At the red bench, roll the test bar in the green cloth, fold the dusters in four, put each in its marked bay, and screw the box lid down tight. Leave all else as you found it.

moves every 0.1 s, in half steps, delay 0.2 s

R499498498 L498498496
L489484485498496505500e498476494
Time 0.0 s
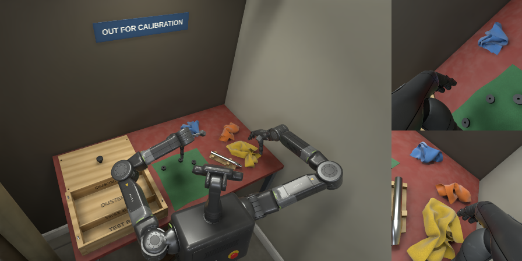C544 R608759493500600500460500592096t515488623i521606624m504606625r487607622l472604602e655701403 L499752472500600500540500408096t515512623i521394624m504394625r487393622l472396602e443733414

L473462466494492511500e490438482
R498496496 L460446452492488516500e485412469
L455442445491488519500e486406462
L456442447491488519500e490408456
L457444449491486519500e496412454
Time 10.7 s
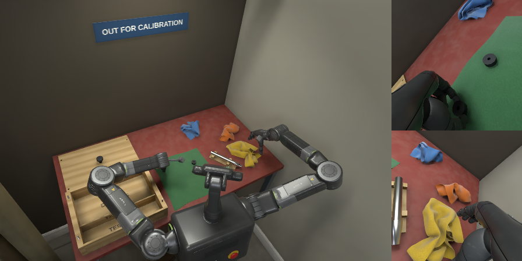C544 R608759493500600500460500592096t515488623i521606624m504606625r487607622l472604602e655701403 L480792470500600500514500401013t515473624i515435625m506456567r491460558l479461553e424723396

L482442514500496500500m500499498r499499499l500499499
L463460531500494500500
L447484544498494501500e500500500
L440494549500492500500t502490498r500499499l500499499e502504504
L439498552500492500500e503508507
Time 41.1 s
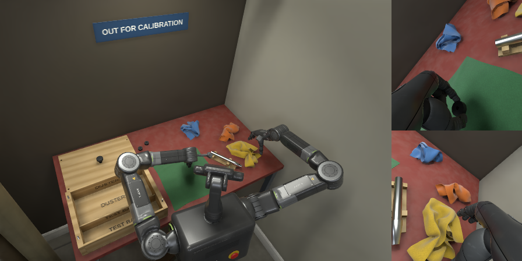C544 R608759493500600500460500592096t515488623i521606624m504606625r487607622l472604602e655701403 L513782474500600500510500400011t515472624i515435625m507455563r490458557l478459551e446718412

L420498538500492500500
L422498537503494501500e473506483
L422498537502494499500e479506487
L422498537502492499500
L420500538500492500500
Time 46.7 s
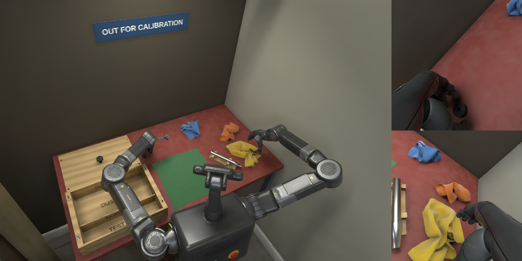C544 R606759493500600500466500594092t515493624i521600625m504601625r488601622l472601604e653697404 L457789503500600500527500404027t515482624i515424625m506456574r490460566l478461560e432731406

R440514497502534499500t500512500i500489500m500488500r500488500l500490502e442456537 L510452468500504500500
R442514496501536502500t500511500i500489500m500488500r500489500l500491502e449470543 L517458458500506500500
R445514497501536502500t500509500i500497500m500499500r500495500l500493500e450478547 L517462454500506500500
R442514496501536502500t500499500i500499500m500499500r500499500l500499500e450486551 L518466449500506500500
R442512496501536502500t500501500i500498500m500497500r500498500l500496500e450492556 L515468448500506500500
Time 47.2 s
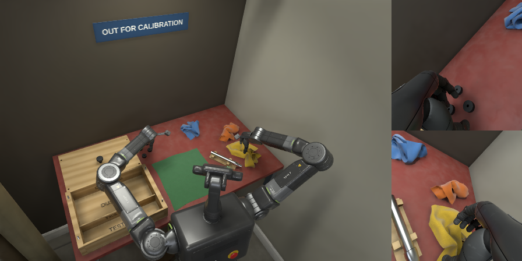C544 R590764493501600500496500600054t515512624i521581626m504582625r488582622l472586609e636682412 L459776497500600500525500403027t515482624i515424625m506456574r490460566l478461560e429724402

R442512496500536500500t501511498i500491499m500494499e448494557 L515468448
R443514498500536500500t500501500i500498500m500499500l500499500e444498558 L516468450500504500500
R443516498500536500500t500499500m500499500l500499500e440502558 L518468449498506501500
R445516499501536502500i500503500e439506556 L518466449497506499500
R455528497503530501500m500499500e450516556 L518466449499506498500
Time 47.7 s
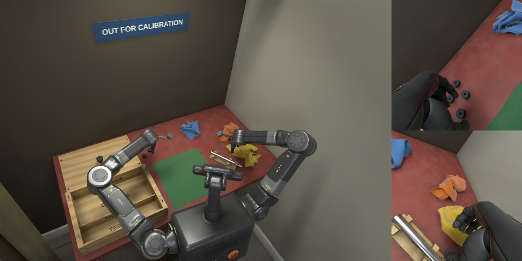C544 R576768493500600500528500596040t516521624i521574625m504577625r488578622l472581609e623680426 L463768485500600501520501402027t515482624i515424625m506456574r490460566l478461560e423719394

R468554496500518500500e473538564 L518468449500506500500
R483558496500508500500e492546558 L513474460e493480477
R495534498 L509486479498502501500
L503494492
hold
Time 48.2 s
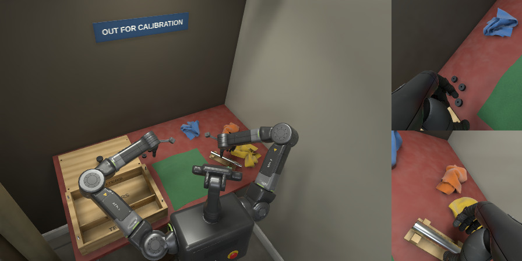C544 R565778493501600500548500588046t515516624i521577625m504577625r488578622l472580609e613686441 L467761473500600501516501401027t515482624i515424625m506456574r490460566l478461560e420714387

hold
L499498498
hold
hold
R501496497 L502498499
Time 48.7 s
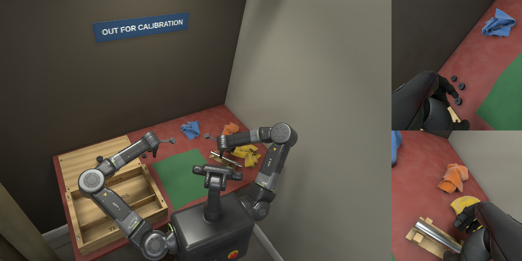C544 R565779493500600500548500588046t515516624i521577625m504577625r488578622l472580609e613687442 L468760472500600500515500401027t515482624i515424625m506456574r490460566l478461560e420713387

hold
hold
hold
R499510498e507516512
R499522498e515534524
R501532497e517542530
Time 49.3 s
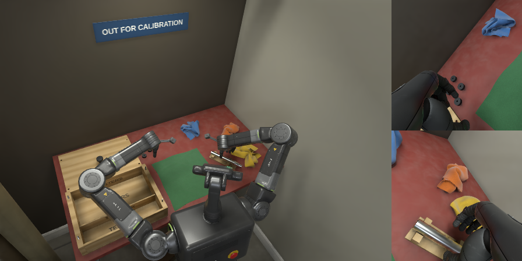C544 R565779493500600500548500588046t515516624i521577625m504577625r488578622l472580609e613687442 L468760472500600500515500401027t515482624i515424625m506456574r490460566l478461560e420713387

R499530498e516542528
R499530498e513542527
R499528498e512538523
R501518497e508526514
Re503514507
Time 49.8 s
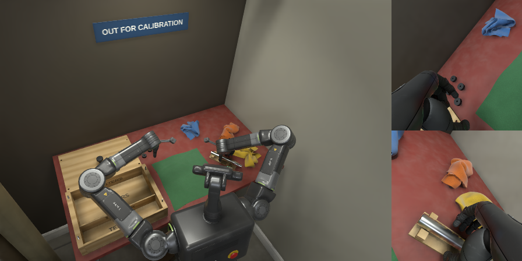C544 R565788493500600500548500588046t515516624i521577625m504577625r488578622l472580609e617697448 L468760472500600500515500401027t515482624i515424625m506456574r490460566l478461560e420714387

R499498498
hold
hold
R499498498t500505500i500495500m500495500r500494500l500495500
Rt500511500i500489500m500489500r500489500l500490500e506510504
Rt500512500i500488500m500488500r500488500l500489500
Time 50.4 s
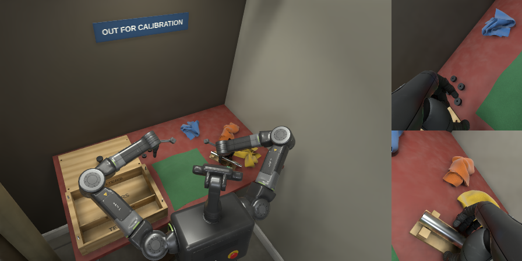C544 R565789493500600500548500588046t515516624i521577625m504577625r488578622l472580609e618700450 L468760472500600500515500401027t515482624i515424625m506456574r490460566l478461560e420713387

Rt500511500i500488500m500488500r500488500l500489500
Rt500510500m500495500r500494500l500490500
R498498496t500503500i500495500m500495500r500494500l500494500
Rt500503499i500497499m500498499r500498499l500494500
Rt502517493i499490496m500494497r500496498
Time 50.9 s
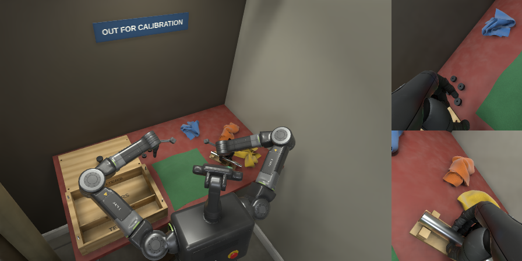C544 R565789493500600500548500588017t515530624i521562625m504562625r487563622l472565609e619701451 L468760472500600500515500401027t515482624i515424625m506456574r490460566l478461560e420713387

Rt504531486i499484493m500492496r501494498
Rt504534484i499483493m500491496r501495498l501497499
Ri500482493m501490496l501497499
Rt503529486r500495498l501496499
Rt500518491i499483493m500496499l502495499
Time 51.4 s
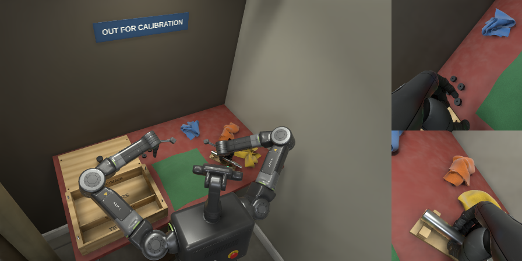C544 R565790493500600500548500588009t516536623i520559624m504560624r488561621l472559609e619701451 L468760472500600500515500401027t515482624i515424625m506456574r490460566l478461560e420713387

Rt499518492i498484494
Rt499516493i499486495m500497500
R499492498t498514494i500487496m500498500r500499500
Rt497511496i499492497m501500500
R497492499t496507498i499494498m500501500r500500501l501499500
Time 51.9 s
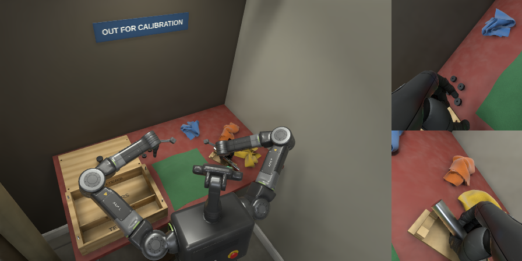C544 R565790493500600500548500588000t518542621i521555623m504552622r488557620l472557609e619701451 L468760472500600500515500401027t515482624i515424625m506456574r490460566l478461560e420713387

Rt496503499i499497499m500502501
R499494498500500500500t496500500i500499500m500503501
Rt497499500i500500501m500502501l502498499
Rt499500500i500499500m500501500l501499500
Rt501502499i500499499m500498499l499500500
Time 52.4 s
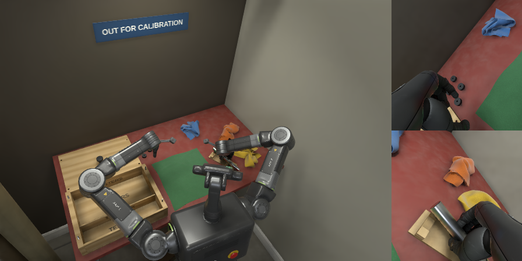C544 R565789493500600500548500588001t516539623i521555624m504554624r488558621l472557609e619701451 L468760472500600500515500401027t515482624i515424625m506456574r490460566l478461560e420713387

Rt502502499i500499499m500499499r500501500l499502500
Rt501501499i500501499m500501499r500502500l499503500
Rt501500500i500502500m500502500r500503500l500503500
Rt500499500i500502500m500502500r500503500l500503500
Rt499493500i500507500m500508500r500507500l500508500
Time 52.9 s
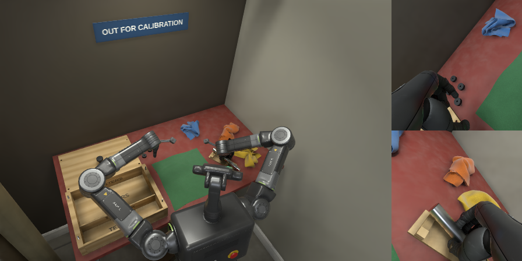C544 R565789493500600500548500588005t516536623i521557624m504556624r487559621l472558609e619701451 L468760472500600500515500401027t515482624i515424625m506456574r490460566l478461560e420713387

Rt499491501i500509501m500510501l500508500
Rt499491501i500509501m500510501l501507500
Rt499495501i500504501m500504501
Rt499500500i500499500m500500501
Rt500502500i500498500m500498500
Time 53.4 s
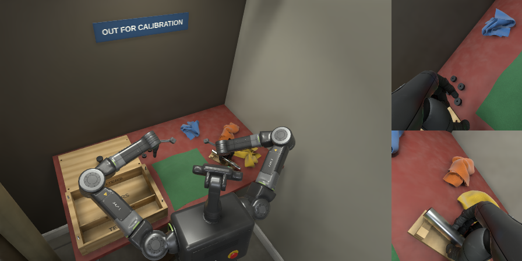C544 R565789493500600500548500588025t515527624i521567625m504567625r487566621l472567609e619701451 L468760472500600500515500401027t515482624i515424625m506456574r490460566l478461560e420713387

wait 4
R500500496
hold
hold
R499498498
hold
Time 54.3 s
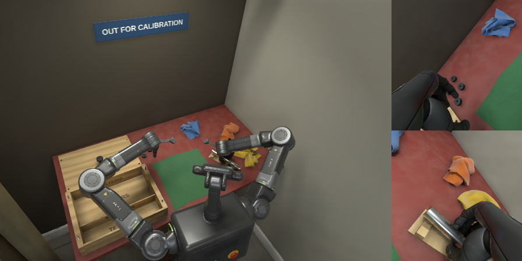C544 R565789492500600500548500588024t515527624i521566625m504567625r487567621l472569609e619701451 L468760472500600500515500401027t515482624i515424625m506456574r490460566l478461560e420713387

hold
Rt500497500i500503500m500503500r500504500l500504500
Rt500491500i500509500m500509500r500509500l500509500
Rt500487500i500512500m500512500r500512500l500511500
Rt500490500r500509500l500509500
Ri500505500
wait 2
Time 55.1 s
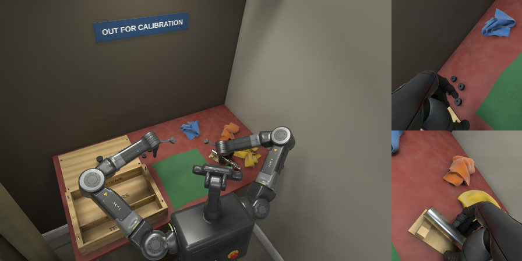C544 R565789492500600500548500588047t515516624i521578625m504578625r487578621l472580609e619701451 L468760472500600500515500401027t515482624i515424625m506456574r490460566l478461560e420713387

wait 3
R501496497
R501482497
R503466497501502502500
R510458494502504506500
R521460487506506508500
R526466485507508512500
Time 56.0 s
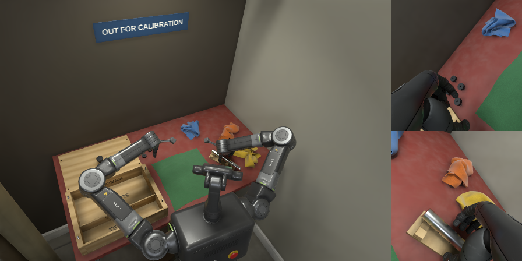C544 R565786492500600500548500587050t515514624i521579625m504579625r487579621l472582609e620700449 L468760472500600500515500401027t515482624i515424625m506456574r490460566l478461560e420713387

R526470485507508512500
R518480490505506507500
hold
hold
hold
